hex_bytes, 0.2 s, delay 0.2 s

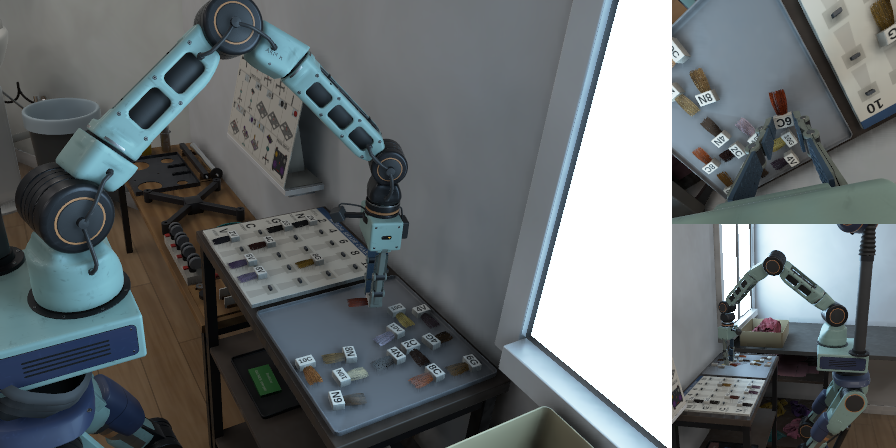R 112 699 998, 0 100 1, -17 -1 99, 31. Base. Camera 760, 3 48 88, 100 -5 0

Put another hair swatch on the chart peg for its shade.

989A477F780481073AFDF800800800
